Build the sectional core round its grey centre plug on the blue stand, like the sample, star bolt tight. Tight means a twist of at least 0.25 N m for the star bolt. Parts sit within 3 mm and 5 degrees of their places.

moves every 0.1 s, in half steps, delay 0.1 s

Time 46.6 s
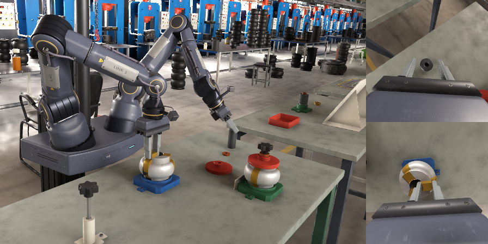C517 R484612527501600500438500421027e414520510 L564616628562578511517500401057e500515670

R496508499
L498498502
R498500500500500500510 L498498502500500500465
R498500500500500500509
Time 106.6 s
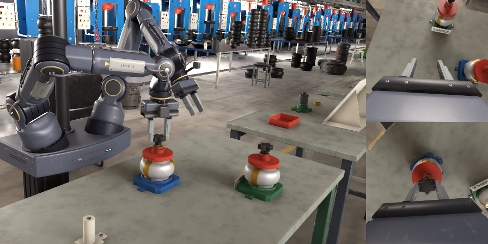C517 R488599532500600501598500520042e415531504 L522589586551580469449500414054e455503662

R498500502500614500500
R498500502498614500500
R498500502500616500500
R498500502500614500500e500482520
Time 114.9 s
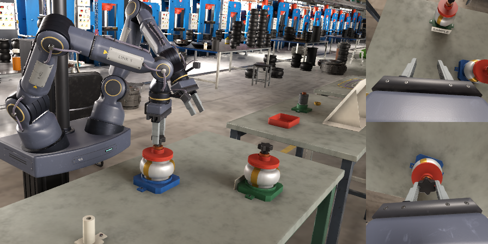C517 R488600533500600500453500412042e414518518 L522589586551580469449500414054e455503662

R498498502500614500500
R498498502500614500500
R498498502500616500500
R498498502500616500500e504492523
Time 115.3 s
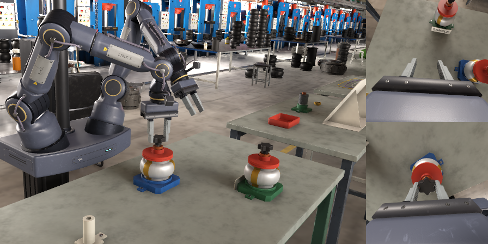C517 R488600533500600500406500465042e414516523 L522589586551580469449500414054e455503662

R498498502500614500500
R498498502500612500500
R498498502500614500500
R498498502500616500500
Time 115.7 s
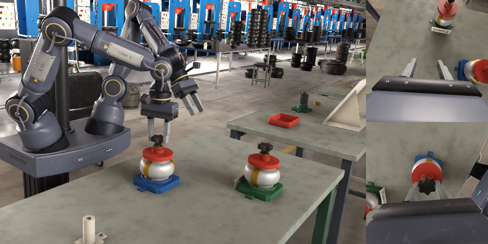C517 R488600533500600500411500546042e414514529 L522589586551580469448500414054e454503662

R498498502500616500500
R498498502500606500513
R498498502500566500500
R498498502500526500500
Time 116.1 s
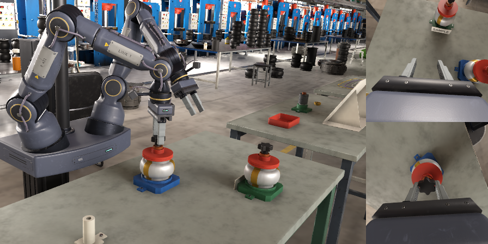C517 R488600533500600500474500596042e415512535 L522589586551580469449500414054e454503662

hold
hold
R498498500500500500500
hold
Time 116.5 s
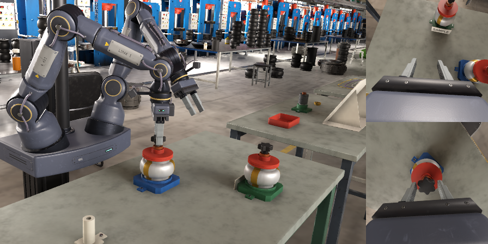C517 R488600533500600500485500599055e415511536 L522589586551580469449500414054e454503662

hold
hold
R496500499500450500500
R496500499500400500500
R498498500500378500500
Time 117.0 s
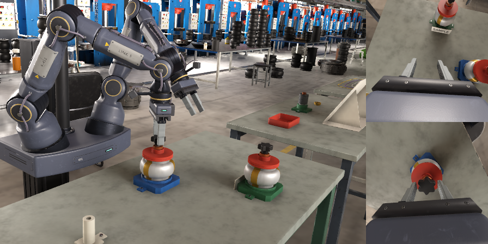C517 R488600533500600500452500588055e415512534 L522589586551580469448500414054e454503662

R498498500500378500500
R498498500502378500500
R498500502502376500500
R498500502500378498500
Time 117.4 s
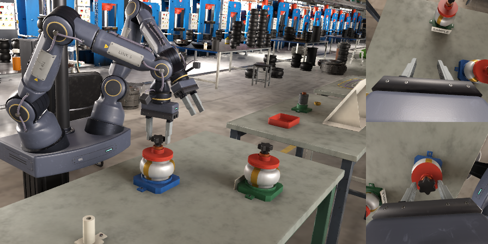C517 R488600533500600500402500518055e415514528 L522589586551580469448500414054e454503662

R496500501500378498500e497514465
R496498499500380500500
R498498498500376500500
R500498500500376500500
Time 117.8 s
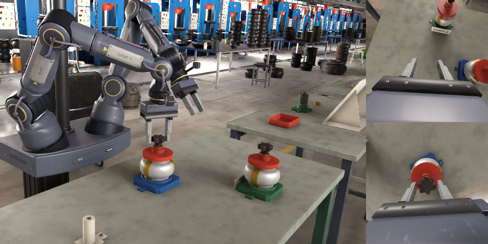C517 R488600533500600500425500433055e414517521 L522589586551580469448500414054e455503662

R498498502500378500500
R498500502500376500500e502522470
R498500500500376500500
R498498500500380500500
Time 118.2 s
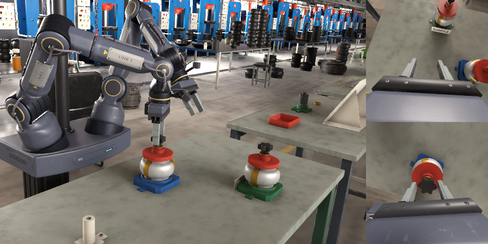C517 R488600533500600500495500400055e414520517 L522589586551580469448500414054e454503662

R498498500500380500500
R496500501500376500500e504524470
R498500502500376500500
R498500500500376500500
